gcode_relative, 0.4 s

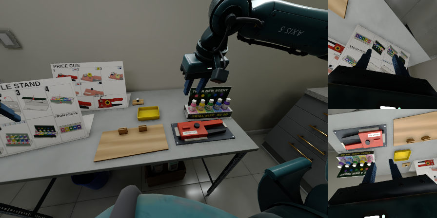R 408 -205 1138, 33 0 -94, 0 100 0, 36. L 456 385 1091, 32 12 -94, -36 93 0, 60. Base. Head -15 38. Camera 112 -22 1320, 76 -21 -62, -26 -97 0

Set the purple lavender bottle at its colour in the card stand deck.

M2
